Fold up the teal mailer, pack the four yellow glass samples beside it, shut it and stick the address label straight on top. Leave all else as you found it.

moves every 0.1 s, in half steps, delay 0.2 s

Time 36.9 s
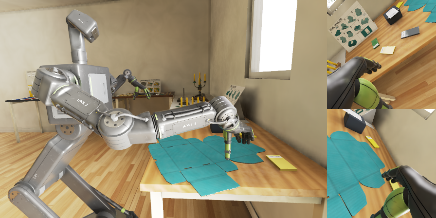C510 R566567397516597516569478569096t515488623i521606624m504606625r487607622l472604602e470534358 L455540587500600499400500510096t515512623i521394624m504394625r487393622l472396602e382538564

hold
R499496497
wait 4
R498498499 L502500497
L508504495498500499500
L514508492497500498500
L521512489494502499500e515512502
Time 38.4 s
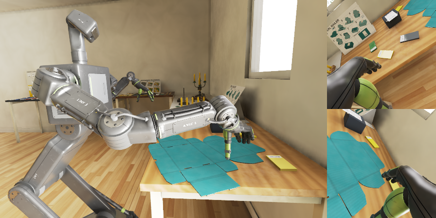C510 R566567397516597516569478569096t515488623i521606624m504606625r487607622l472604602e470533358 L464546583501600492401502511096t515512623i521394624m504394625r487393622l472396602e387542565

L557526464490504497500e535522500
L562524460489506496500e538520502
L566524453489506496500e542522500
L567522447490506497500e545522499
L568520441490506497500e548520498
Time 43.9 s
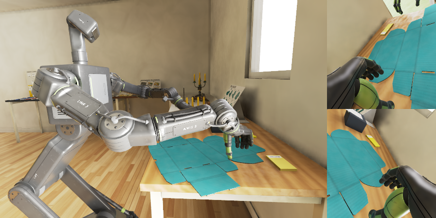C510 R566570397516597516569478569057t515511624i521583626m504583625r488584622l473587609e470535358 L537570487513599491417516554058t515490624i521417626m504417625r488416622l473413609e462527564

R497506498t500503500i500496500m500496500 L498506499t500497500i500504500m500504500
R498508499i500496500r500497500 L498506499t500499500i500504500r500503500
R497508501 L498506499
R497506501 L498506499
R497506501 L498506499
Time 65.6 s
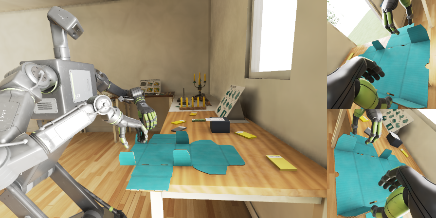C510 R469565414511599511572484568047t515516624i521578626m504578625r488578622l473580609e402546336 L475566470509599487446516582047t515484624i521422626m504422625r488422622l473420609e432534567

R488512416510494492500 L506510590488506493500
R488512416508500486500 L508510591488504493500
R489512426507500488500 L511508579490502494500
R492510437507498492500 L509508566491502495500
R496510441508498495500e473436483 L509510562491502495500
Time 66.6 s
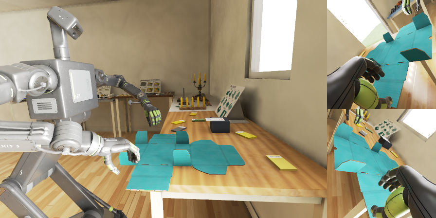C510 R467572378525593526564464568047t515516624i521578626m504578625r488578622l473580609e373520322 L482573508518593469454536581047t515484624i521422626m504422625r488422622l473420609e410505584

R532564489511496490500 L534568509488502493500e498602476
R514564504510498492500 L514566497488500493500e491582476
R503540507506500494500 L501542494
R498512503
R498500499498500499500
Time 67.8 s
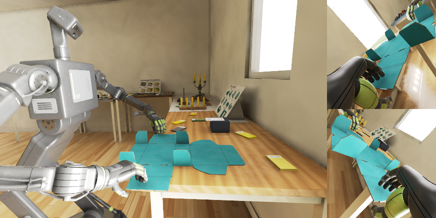C510 R473587375531588535559453566047t515516624i521578626m504578625r488578622l473580609e374542332 L489589510522588459458547578047t515484624i521422626m504422625r488422622l473420609e409527579

hold
hold
R500498512 L498498487
R502498524 L496496476
R503496523 L496494476
R501490517 L497490482
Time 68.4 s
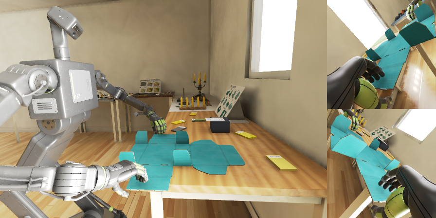C510 R473587377531588535559453566047t515516624i521578626m504578625r488578622l473580609e374542332 L489589508522588459458547578047t515484624i521422626m504422625r488422622l473420609e410528578

R501478510 L500478488
R499466506 L500464493t501499500
R499454509499498502500t501501500 L498452492502502501500
R501446514496496502500 L498444485503504502500
R508438521494494506500 L501438475507506504500
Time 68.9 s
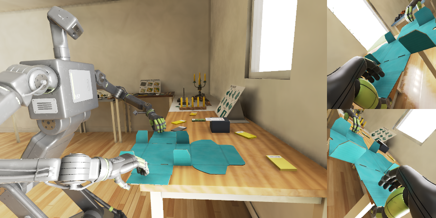C510 R474582381531589535559453566048t514515624i521578626m504578625r488578622l473580609e375538329 L488583504522589459458547578048t514485624i521422626m504422625r488422622l473420609e411523580

R516434531490492508500 L506434466510510506500t501498500
R526436539488490509500 L515436455513512506500
R532438547487488511500 L520438444515512507500
R538444558484486511500 L523444435518514509500t500501500
R541448567482482510500 L524450426521516508500t500501500
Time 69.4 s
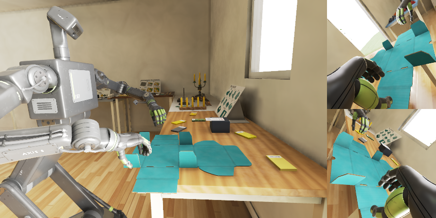C510 R478565389522593529556463574047t515516624i521578626m504578625r488578622l473580609e390532326 L490566495515593466464537585047t515484624i521422626m504422625r488422622l473420609e421519579

R543456572482482510500 L524458418519516507500e599522441
R535466573485484510500 L518466420517516506500e593514435
R526472574488484504500 L508472421514516504500e581510435
R516480566492486502500 L500480430509514501500e562508444
R507488539496492500500 L496488460
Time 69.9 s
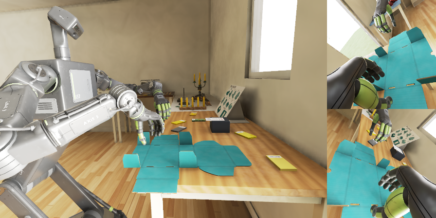C510 R488554408508598517546482587047t515516624i521578626m504578625r488578622l473580609e420537338 L496555474504598482476518595047t515484624i521422626m504422625r488422622l473420609e446525562

R499492506 L496494495
R493492458500504500500 L504492544500498500500
R490486419502508501500 L510486581500494500500
R492468420502510501500 L507468577500490500500
R495454443500508500500 L506452555500490500500
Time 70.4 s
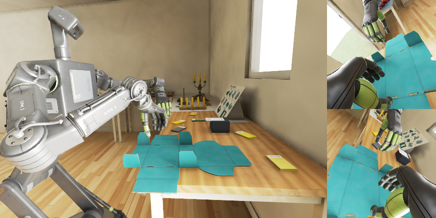C510 R489551408507599514543485589047t515516624i521578626m504578625r488578622l473580609e420535336 L497552474503599485479515597047t515484624i521422626m504422625r488422622l473420609e445523564

R497466470 L504466528
R499488490500502500500 L501488510
hold
hold
hold
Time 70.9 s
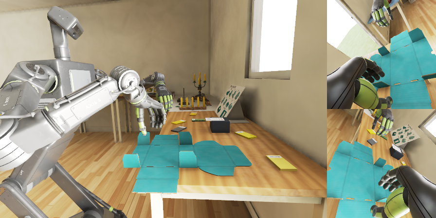C510 R488544398507599514548484587047t515516624i521578626m504578625r488578622l473580609e417531333 L498546484504599485474516595047t515484624i521422626m504422625r488422622l473420609e442520567

hold
R497498501
R496498502 L496498500
hold
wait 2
R498520468505504496500 L500522465503494499500
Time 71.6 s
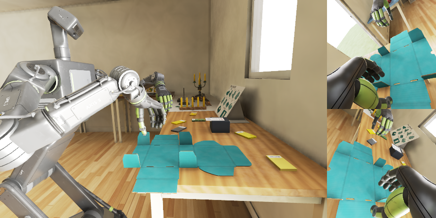C510 R488544398507599514548484587047t515516624i521578626m504578625r488578622l473580609e417531333 L498546484504599485474515595047t515484624i521422626m504422625r488422622l473420609e442520568

R499544436510508495500 L500546430506486501500
R500556423513510494500 L498552415508484502500
R500556423512510491500 L500552416508484502500
R501554426512510491500 L499556420508484502500
R500554430511510493500 L498560426506484501500
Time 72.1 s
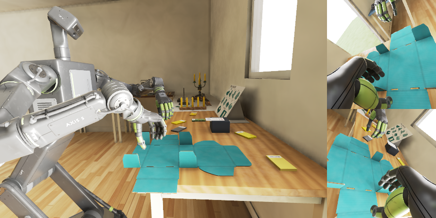C510 R489556383514597522552474581047t515516624i521578626m504578625r488578622l473580609e403532328 L498557467503600491463510592047t515484624i521422626m504422625r488422622l473420609e450526557

R503558437511510493500 L498566433506484501500
R509564447512510491500 L498572441508484502500
R515574472511510490500 L498580450507484504500
R519578495511510490500e499546529 L496578460505486503500
R515576507511506490500 L496556479503492499500
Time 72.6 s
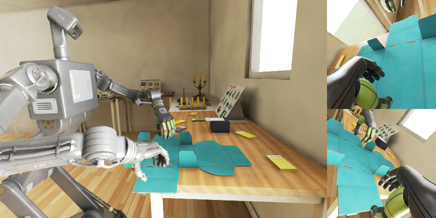C510 R491574367524592531557461572047t515516624i521578626m504578625r488578622l473580609e394539330 L498577449500600499449501586047t515484624i521422626m504422625r488422622l473420609e456537541

R505564510508502491500 L498530496501496498500
R499536509 L498522503
R497510505501500498500 L498520503
R499498502
L496508502
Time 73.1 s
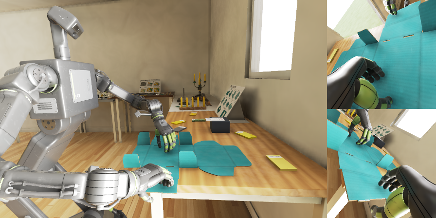C510 R494588369530588536557453568047t515516624i521578626m504578625r488578622l473580609e394548336 L498587446500600500445500584047t515485624i521423625m504423625r488422622l473420609e455542537

hold
Lt500499500
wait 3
R501496503 Lm500499500
Li500498500
hold
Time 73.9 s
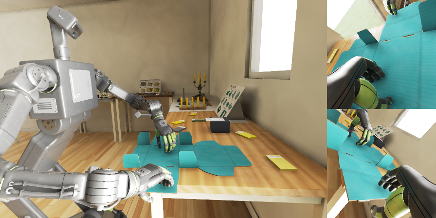C510 R494587369530588536557453568047t515516624i521578626m504578625r488578622l473580609e394548336 L498587446501600500445500584047t515485624i521423625m504423625r488422622l473420609e455542537

Lt500498500i501498500
hold
R500498507
R499498518
R499496525 Lt501498501
R498492522
R501482514
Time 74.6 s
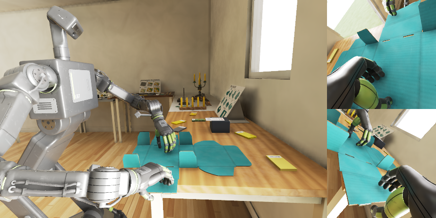C510 R494587372530588536557453568047t515516624i521578626m504578625r488578622l473580609e394548337 L498587446500600500445500584048t515485624i521422625m504422625r488422622l473420609e455542537

R500470507 Li499500500
R500458507499500502500 Li499501500
R501448514496498502500 Lt501498500
R501440522495496504500
R501434529491494506500t500501500 Li500501500
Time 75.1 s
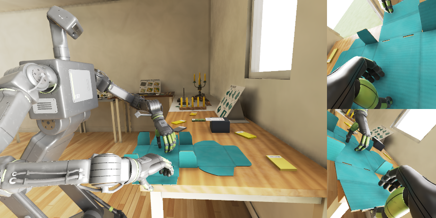C510 R494579375529589535557454569047t515515624i521578626m504578625r488578622l473580609e394545334 L498587446500600501445499584048t515484625i521422625m504422625r488422622l473420609e455542537

R503434537489490507500
R503434549488488509500 Lt501497499
R503438560484486511500
R504446570481484512500 Li500502500
R507452577482482510500
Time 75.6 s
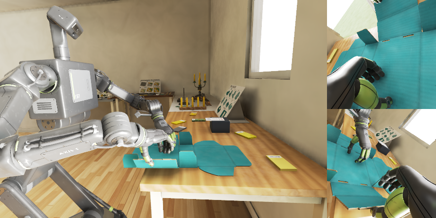C510 R495562386519594528553467578048t515515624i521578626m504578625r488578622l473580609e405537331 L498587446500600500445500584048t515484624i521422625m504422625r488422622l473420609e455542537

R505462580483482509500t500502500e578486529
R504470579486482508500 Lm500501500
R502478574490484505500 Lt501497500
R501486557493490503500
R500492528497496501500t500502500
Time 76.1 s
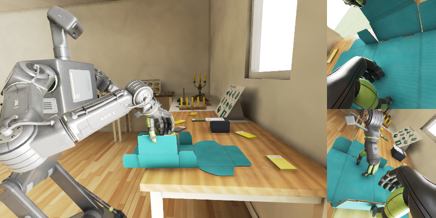C510 R496553407507599515540483590048t515515624i521578626m504578625r488578622l473580609e426534340 L498587446500600500446500584047t515484624i521422625m504422625r488422622l473420609e455542537

R497494482500500500500
R494492433501506498500
R492478416501510498500 Lm500499500
R495456431500510500500 Li500503500
R497456458
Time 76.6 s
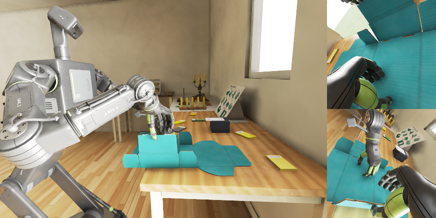C510 R495550399507599514543484589047t515516624i521578626m504578625r488578622l473580609e422532336 L498587446500600500445500584047t515484624i521422625m504423625r488422622l473420609e455542537

R500478484499502502500t500499500
hold
R499498502
hold
R497502512500506500500t500488500i500512500m500511500r500511500l500511499 L493508508
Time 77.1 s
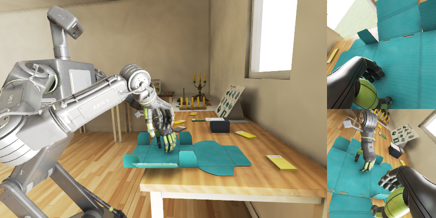C510 R495544393507599514545485588047t515516624i521578626m504578625r488578622l473580609e421529334 L498587446500600500445500584048t515484624i521422625m504422625r488422622l473420609e455542537

R497512536496516502500t500484500i500516500m500515500r500515500l500514498 L490508513
R495518551495524504500 L485508517t501498501
R496518553493526503500 L484508518
R496518553493524503500 L486486524498502499500t502503501
R496516553495524504500m500501500r500501500l500501500 L490450536493502496500t502507501e491474546
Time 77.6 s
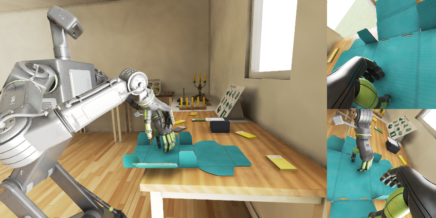C510 R495548402506599510559489580077t515501624i521593626m504592625r488593622l473594607e423531336 L496587448501600500446501584039t515476624i521423625m504422625r488422622l473420609e453542539

R494516552495524504500 L497428552486502492500t500505500i500499500
R494516552493524503500 L496440572485502491500t499503500i500498500
R497518552493526503500 L493464589486502492500
R497518552495526504500 L493480596488502493500
R495518551495524504500 L492488598487502494500
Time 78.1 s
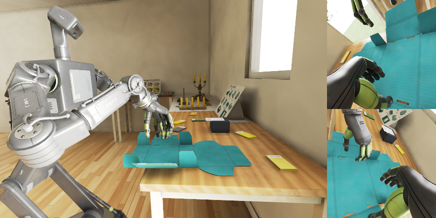C510 R494554416503600504576496564078t515500624i521593626m504593625r488594622l473594608e430535344 L495574465508599489448513584047t516484625i521423625m504422625r488422622l473420609e445534558

R496518549495524504500 L491490600486502492500
R496530537496520502500 L488492598486502492500
R496554519 L483494597487502494500
R496570502 L482498592487502494500
R498570496 L479502585488502493500
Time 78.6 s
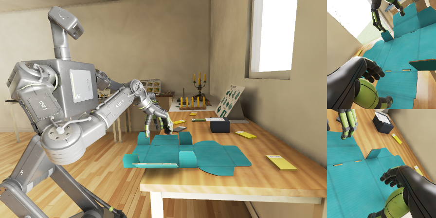C510 R493563427500600500587500549078t515500624i521593626m504593625r488594622l473594608e435541353 L493572492514596476451528582047t516484625i521423625m504422625r488422622l473420609e424518578

R498568496e477520495 L482512573488502493500e448474520
R498570499 L490542548486504492500e467518504
R498566499 L497558524486504492500e483546494
R498542499 L499536506
R498522499
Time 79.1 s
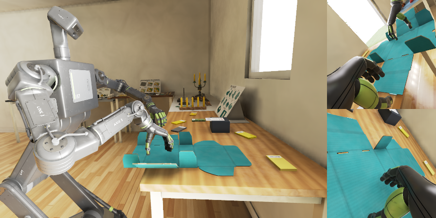C510 R493583427500600500587500549078t515500624i521593626m504593625r488594622l473594608e428548353 L490580509520591464455542579047t516484625i521423625m504422625r488422622l473420609e412516582

R497514498
R497512498 L497498498
R497512498
hold
hold
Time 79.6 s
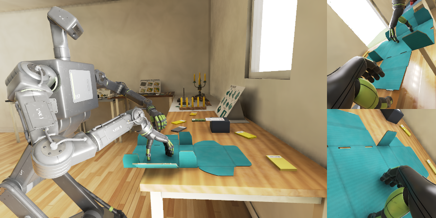C510 R494586427502600500587498549078t515500624i521593626m504593625r488594622l473594608e427549353 L490581509521591463455542579047t516484625i521423625m504422625r488422622l473420609e412518581

hold
Rm500502501
L502498497
hold
Rt501501500
Rm500502502
Rm500503502
